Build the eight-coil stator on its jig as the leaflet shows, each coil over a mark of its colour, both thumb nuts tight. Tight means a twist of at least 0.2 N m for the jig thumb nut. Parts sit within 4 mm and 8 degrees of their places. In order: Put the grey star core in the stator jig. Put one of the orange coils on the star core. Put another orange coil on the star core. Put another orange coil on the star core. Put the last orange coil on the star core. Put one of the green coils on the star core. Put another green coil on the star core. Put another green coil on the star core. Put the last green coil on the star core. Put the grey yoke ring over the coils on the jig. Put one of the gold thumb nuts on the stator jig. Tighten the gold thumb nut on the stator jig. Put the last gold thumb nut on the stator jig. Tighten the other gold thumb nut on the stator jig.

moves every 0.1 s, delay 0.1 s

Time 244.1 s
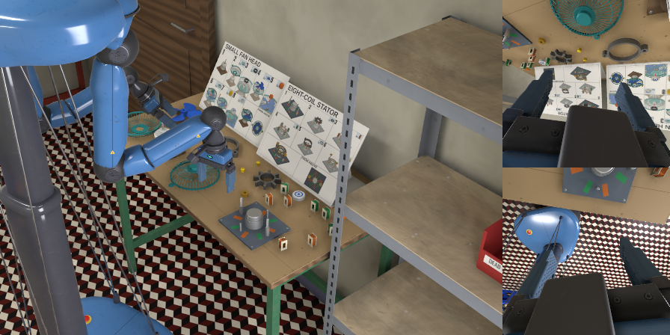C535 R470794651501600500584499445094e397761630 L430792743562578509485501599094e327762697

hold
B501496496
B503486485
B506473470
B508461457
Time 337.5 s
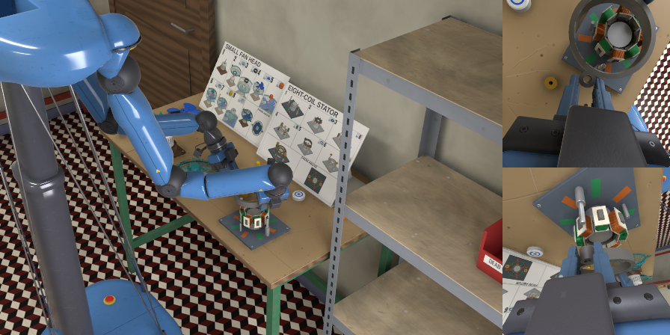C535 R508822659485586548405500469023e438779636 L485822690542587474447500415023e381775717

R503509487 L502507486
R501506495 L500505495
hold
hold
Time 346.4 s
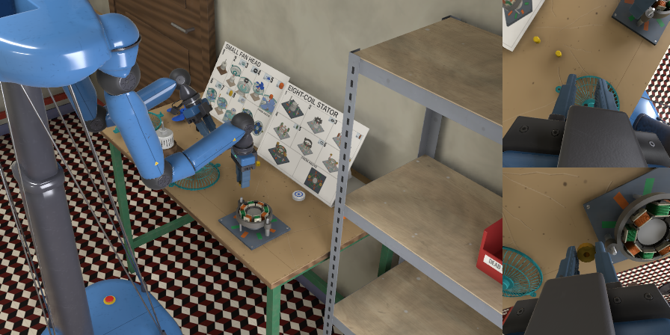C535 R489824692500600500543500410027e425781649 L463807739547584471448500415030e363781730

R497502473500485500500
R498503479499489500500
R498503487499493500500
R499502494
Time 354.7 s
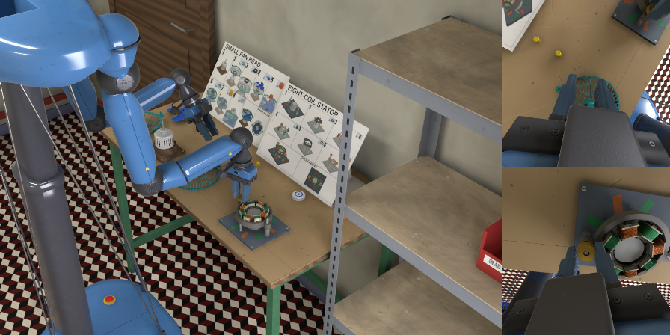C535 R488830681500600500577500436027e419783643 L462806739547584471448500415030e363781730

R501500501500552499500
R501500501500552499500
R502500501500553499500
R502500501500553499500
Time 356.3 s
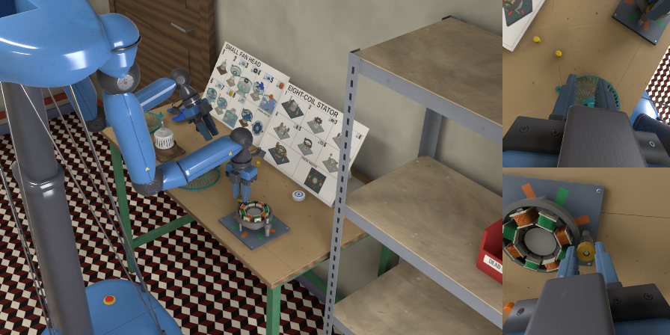C535 R488830681500600500424500565032e419783643 L463807739547584471448500415030e363781730

R500500500500463500500
R500500500500449500500
R500500500500447500500
R500499500500447500500
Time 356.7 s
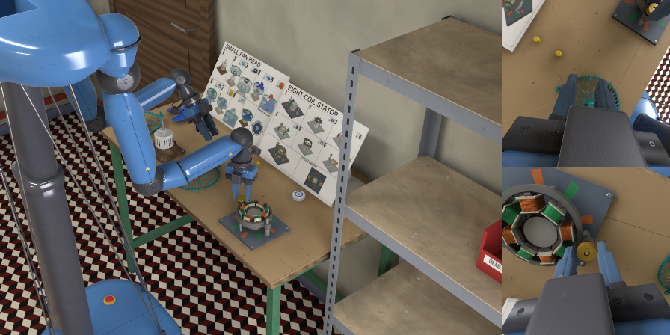C535 R488830682500600500405500531033e419783643 L463807739547584471448500415030e363781730

R500499500500447500500
R500500500500448500500
R499500500500448500500
R499499500501447500500
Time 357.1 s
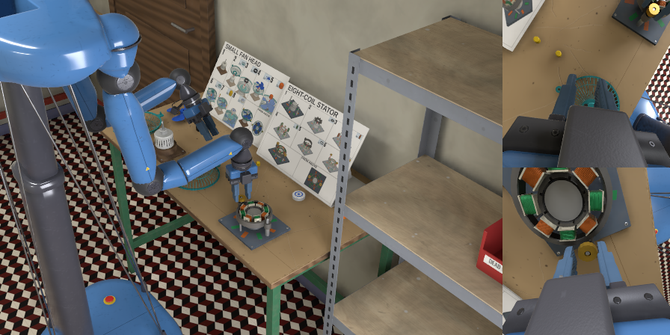C535 R488830682500600500412500453033e419783643 L463807739547584471448500415030e363781730

R500499500501447500500
R500500499500447500500
R500500500500447500500
R500500500500448500500
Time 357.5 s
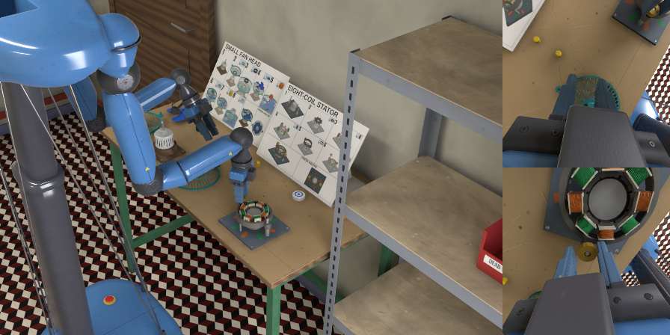C535 R488830681500600500473500404033e419783643 L463807739547584471448500415030e363781730

R500500500500448500500
R500500500500447500500
R500499500500447500500
R500499500500447500500
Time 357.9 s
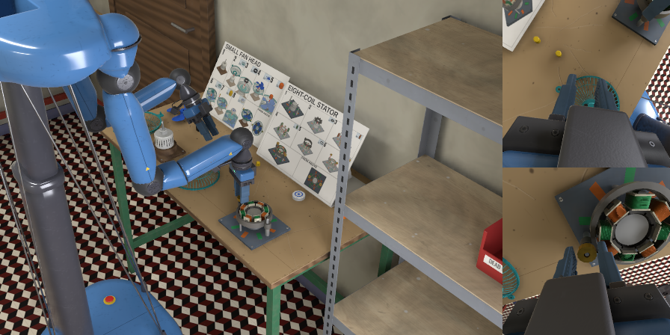C535 R488830682500600500551500414033e419783643 L463807739547584471448500415030e363781730

R500499500500447500500
R499500500500448500500
R499500500500447500500
R500500500500447500500
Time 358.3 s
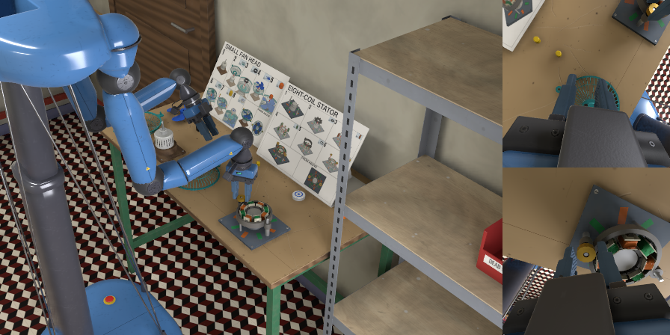C535 R488830682500600500597500477033e419783643 L463807739547584471448500415030e363781730

R500499500501447500500
R500499499501448500500
R500500499500448499500
R500500500500447499500
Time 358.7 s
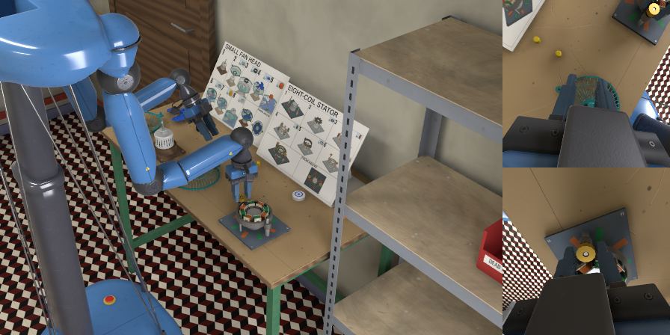C535 R488830681500600500584500554033e419783643 L463807739547584471448500415030e363781730

R500500500500447500500
R500499500500447500500
R500499500500449500467
R499500500500459500500
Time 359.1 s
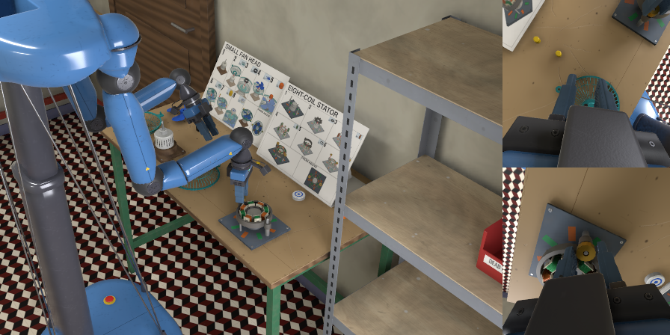C535 R488830681500600500519500598033e419783643 L463807739547584471448500415030e363781730

R500500500500470500500
R500500500500484500500
hold
hold
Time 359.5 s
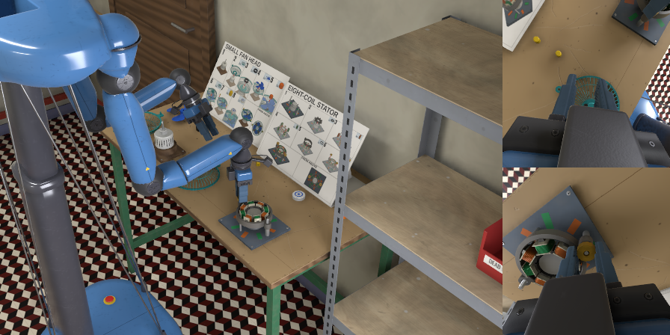C535 R488830681500600500472500596027e419783643 L463806739547584471448500415030e363781730

hold
hold
R500500500500522500500
R500500500500545500500
R500500501500552500500
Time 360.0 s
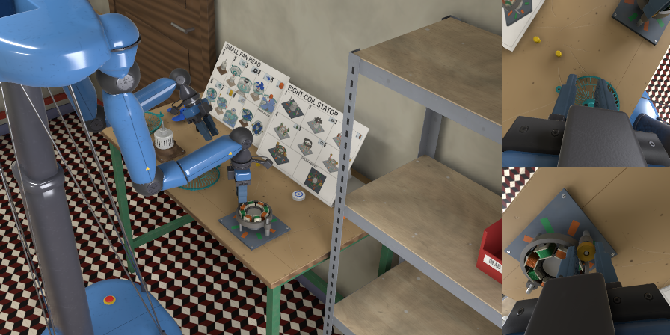C535 R488830681500600500495500600027e419783643 L463806739547584471448500415030e363781730

R500500501500552500500
R500500501500553500500
R500500501500553500500
R500500501500553500500
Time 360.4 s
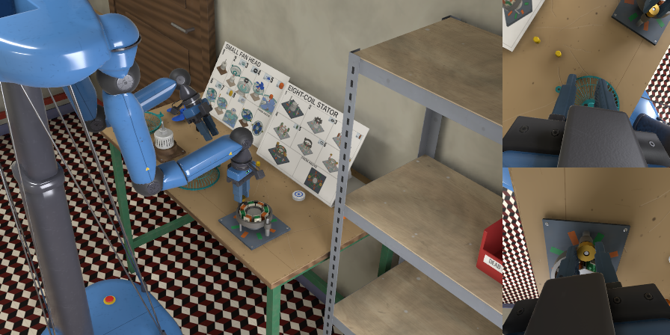C535 R488830681500600500568500573027e419783643 L463806739547584471448500415030e363781730

R500500501500553500500
R500500501500553500500
R500500501500553500500
R500500501500553500500
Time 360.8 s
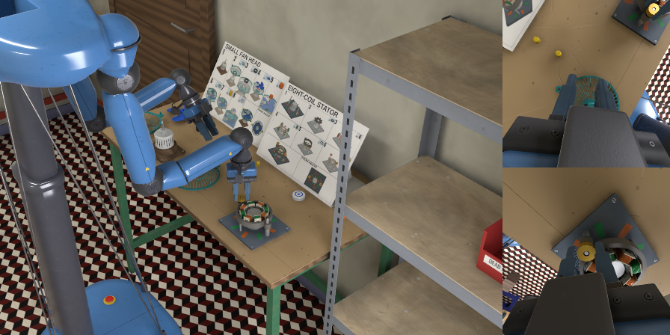C535 R488830681500600500600500501027e419783643 L462806739547584471448500415030e363781730

R501500501500552500500
R501500501500552500500
R501500501500553500500
R501500501500553500500
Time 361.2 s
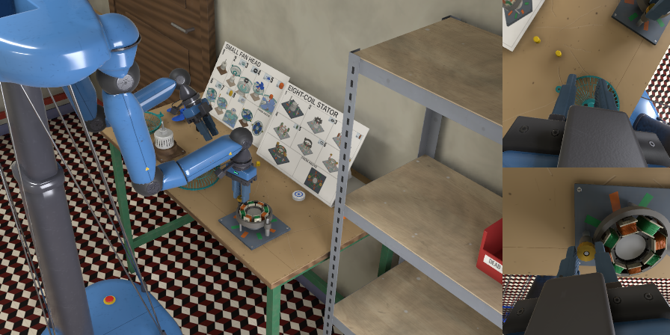C535 R488830681500600500570500429027e419783643 L462806739547584471448500415030e363781730

R501500501500553500500
R501500501500553499500
R501500501500553499500
R501500501500552499500
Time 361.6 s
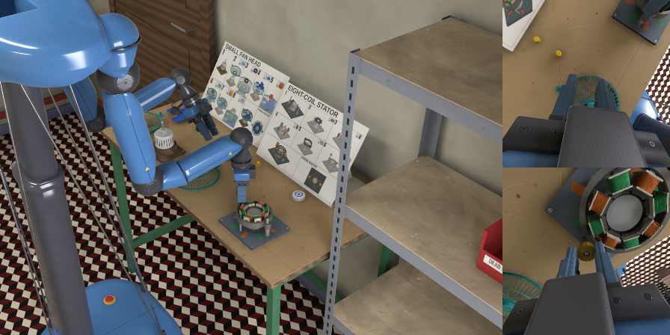C535 R488830681500600500497500400027e419783643 L462806739547584471448500415030e363781730

R501500501500553500500
R501500501500553500500
R501500501500553500500
R501500500500553499500
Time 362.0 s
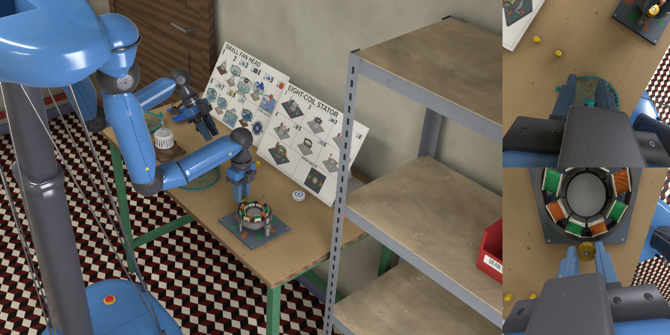C535 R488830681500600500426500433026e419783643 L462806739547584471448500415030e363781730

R501500500500552499500
R501500500500553500500
R501500500500553500500
R501500500500553500500
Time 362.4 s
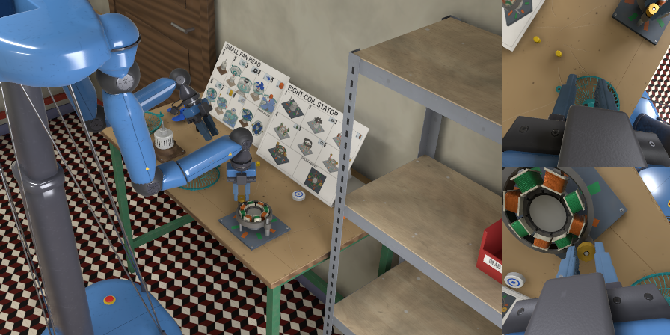C535 R488830681500600500400500507026e419783643 L462806739547584471448500415030e363781730

R501500500500551500510
R500500500500542500507
R500500500500526500500
R500500501500493500500
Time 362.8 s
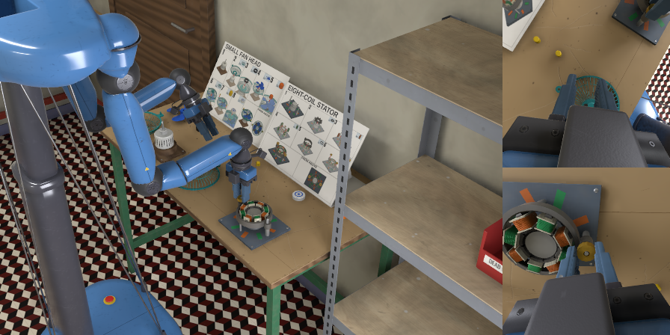C535 R488830681500600500427500568026e419783643 L462806739547584471448500415030e363781730

R500500500500463500500
R500499500500450500500
R500499500500447500500
R500500500500447500500
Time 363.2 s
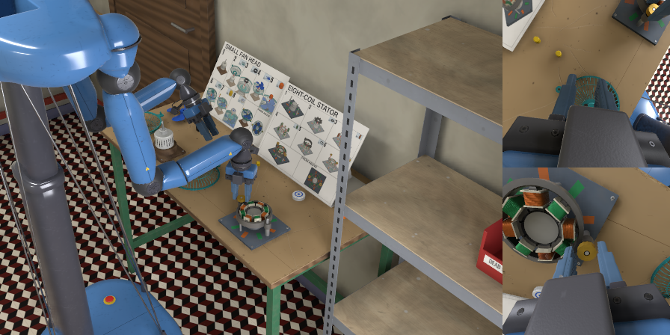C535 R488830682500600500402500521033e419783643 L463807739547584471448500415030e363781730

R500500500500447500500
R500500500500447500500
R500499500500447500500
R499499500500448500500
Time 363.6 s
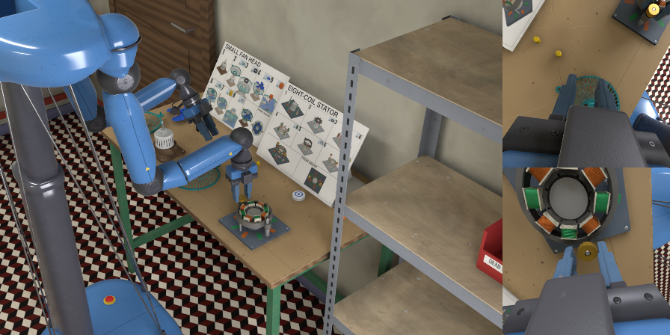C535 R488830682500600500417500444033e419783643 L463807739547584471448500415030e363781730

R499500500500448500500
R500500500500447500500
R500500500500447500500
R500500499500447500500
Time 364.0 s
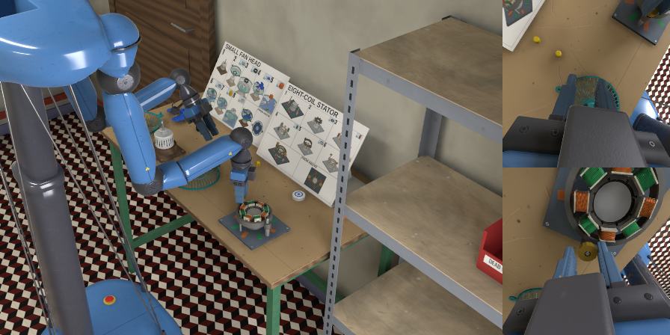C535 R488830682500600500483500401033e419783643 L463807739547584471448500415030e363781730

R500500499500447500500
R500499500500448500500
R500499500500448500500
R500499500500447500500
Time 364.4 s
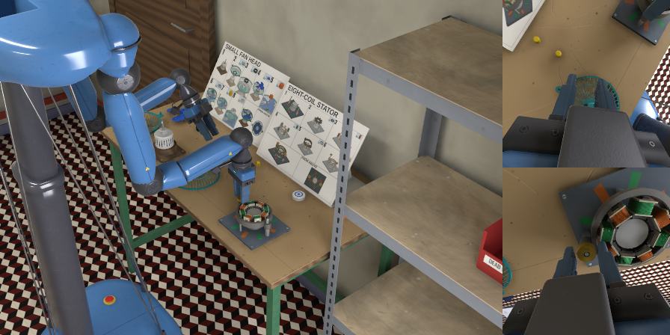C535 R488830681500600500559500419033e419783643 L463807739547584471448500415030e363781730

R500500500500447500500
R500500500500447500500
R499500500500447500500
R499499500500448500500
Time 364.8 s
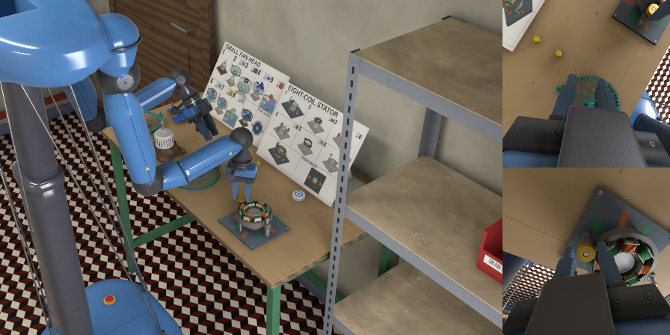C535 R488830681500600500599500487033e419783643 L463807739547584471448500415030e363781730

R500499500500448500500
R500500500500447500500
R500500500500447500500
R500500500500447500500
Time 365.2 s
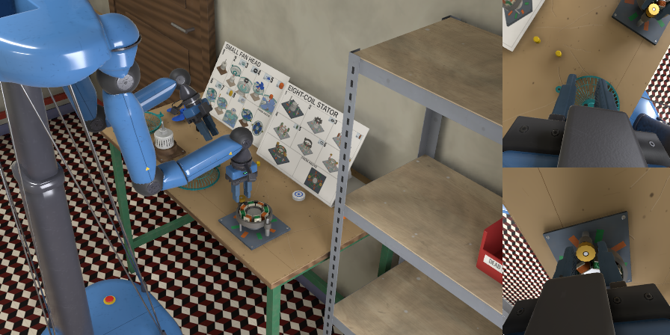C535 R488830682500600500578500563033e419783643 L463807739547584471448500415030e363781730

R500499500500447500500
R500499500500447500500
R500500500500449500467
R500500500500459500500
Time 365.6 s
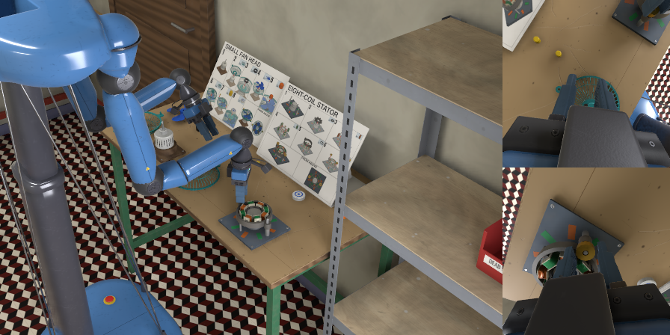C535 R488830682500600500509500600033e419783643 L463807739547584471448500415030e363781730

R500500500501471500500
R500499500501484500500
hold
R499499500
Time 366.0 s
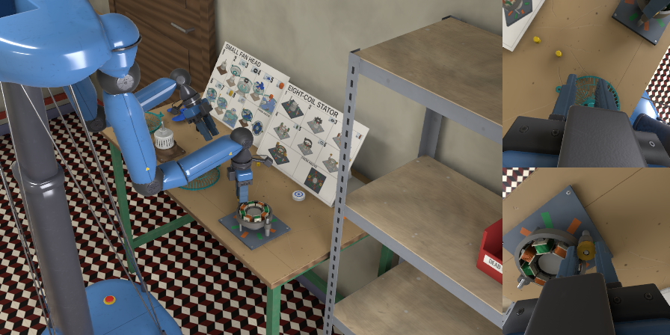C535 R488830681500600500472500596027e419783643 L463807739547584471448500415030e363781730

hold
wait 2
R499499500500522500500
R499500500500545500500
R499500500500552500500
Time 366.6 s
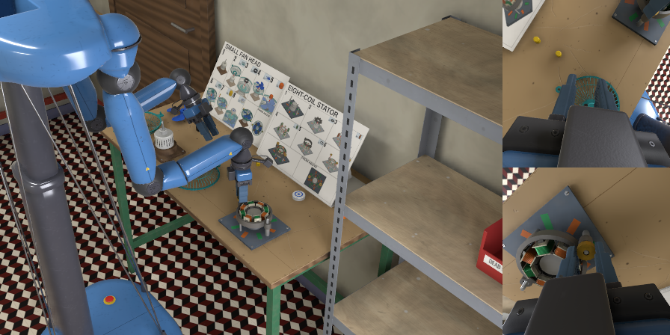C535 R488830681500600500485500599026e419783643 L463807739547584471448500415030e363781730

R499500501499553500500
R499500501499553500500
R499500501500553501500
R499500501500553501500
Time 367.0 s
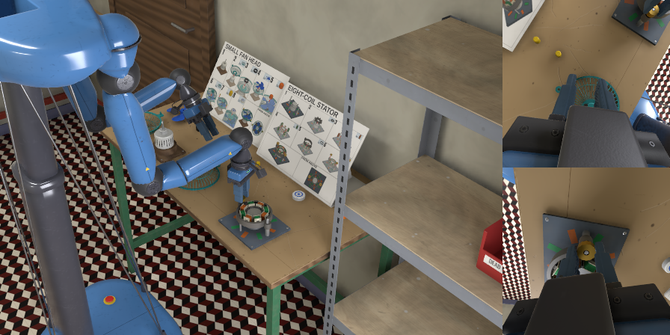C535 R488830681501600500560500580026e419783643 L463806739547584471448500415030e363781730

R500500501500553500500
R500500502500553500500
R500500502500554500500
R500500502500554500500
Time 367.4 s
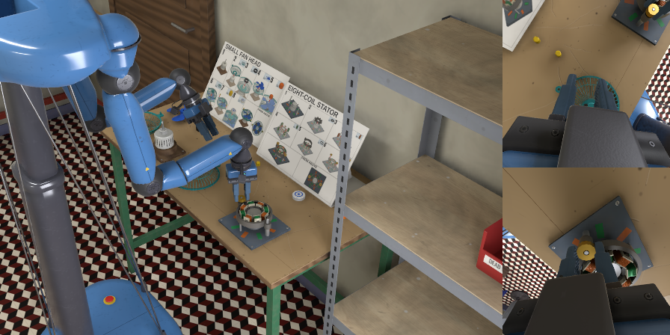C535 R488830681500600500599500512026e419783643 L462806739547584471448500415030e363781730

R501500502501553500500
R501500502501553500500
R501500502500553500500
R501500502500553500500
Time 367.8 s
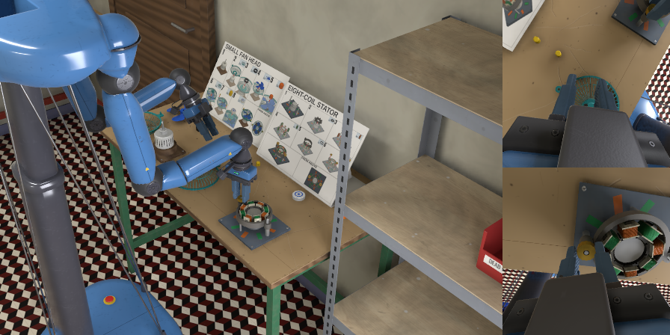C535 R488830681500600500577500436026e419783643 L462806739547584471448500415030e363781730

R502500502500553499500
R502500501500553499500
R502500501500553499500
R502500501500553499500
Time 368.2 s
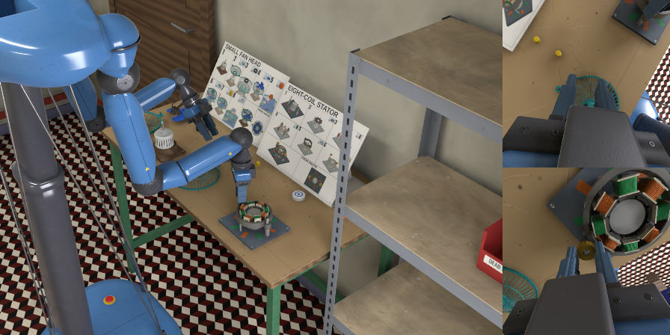C535 R488830681499600500508500400026e419783643 L462806739547584471448500415030e363781730

R502500501500553499500
R502500501500553499500 L500500500
R502500500500553499500
R502500500500553500500
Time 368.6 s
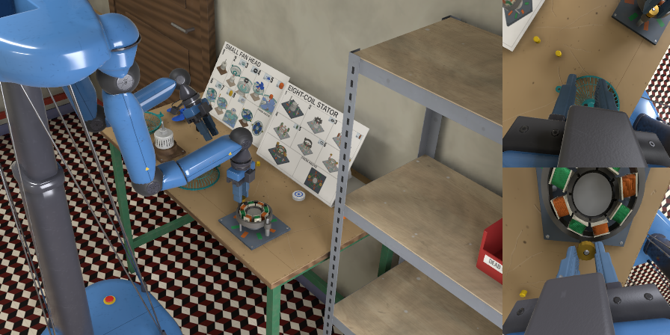C535 R488830682500600500434500425026e419783643 L462806739547584471448500415030e363781730

R501500500500554500500
R501500500500554500500
R501500500499553500500
R501500500499552500500
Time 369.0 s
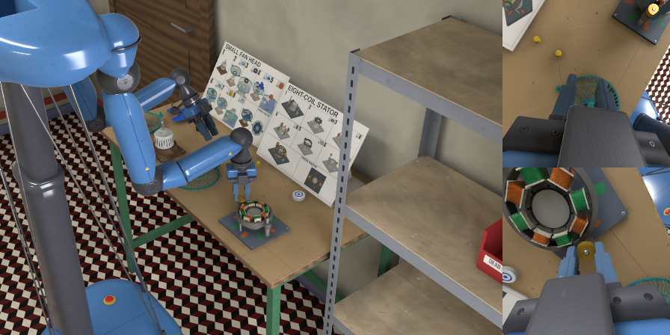C535 R488830682500600501400500497026e419783643 L462807739547584471448500415030e363781730

R500500500500551500510
R500500500500542500507
R500500500500526500500
R500500500500493500500
